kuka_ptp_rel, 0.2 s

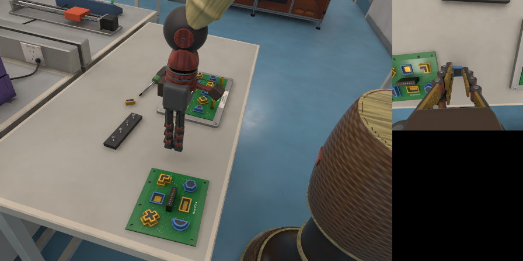R joints -22 25 33 91 -1 31 11, 554 206 66, 1 -1 -100, 20 -98 1, 21. Torso joints 261. Camera 335 660 531, 27 -71 -65, -90 -43 11

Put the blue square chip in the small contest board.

PTP_REL {A1 -4.49, A2 0.53, A3 -0.77, A4 -1.29, A5 0.79, A6 1.62, A7 2.50}
GRIP(11.3)
